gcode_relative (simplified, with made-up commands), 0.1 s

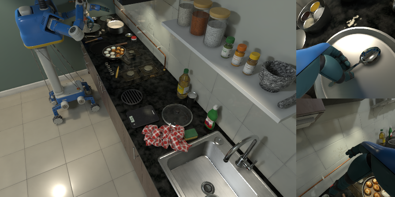R 555 -245 1344, 78 40 -49, 50 -86 10, 96, tips 15 -12 123, 21 106 124, 4 106 125. L 488 339 922, -40 -10 -91, -92 0 40, 18, tips 15 -29 124, 21 -62 125, 4 -61 124. Base. Camera 75 -2161 2105, 31 63 -71, 90 -44 1

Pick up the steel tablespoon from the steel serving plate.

T2 G91 G1 X-0.1 Y0.1 Z0.4 A0.0 B0.0 C0.0 S14.9
T2 M100 (thumb) 0.3 -5.0 -0.8
T2 M100 (index) 0.0 6.1 0.0
T2 M100 (middle) 0.0 7.2 -0.1
